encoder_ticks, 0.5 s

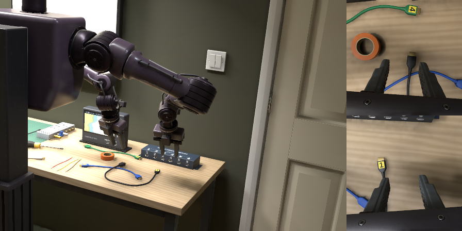R joints 19 71 -41 110 -50 -31 101, 465 -326 861, 40 4 -92, 8 -100 0, 44. L joints 81 -1 -113 80 -57 -26 155, 483 -95 846, 37 -10 -93, -25 -97 0, 44. Torso joints 783. Base. Camera -1075 -833 1466, 92 30 -27, 33 -94 8
2266,2859,1578,3305,1474,1697,3193,44,2969,2032,768,2963,1397,1753,3814,44,783,0,0,2048

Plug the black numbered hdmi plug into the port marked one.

2350,2670,1533,3164,1401,1624,3132,44,2929,2000,743,2915,1446,1725,3781,44,782,0,0,2048
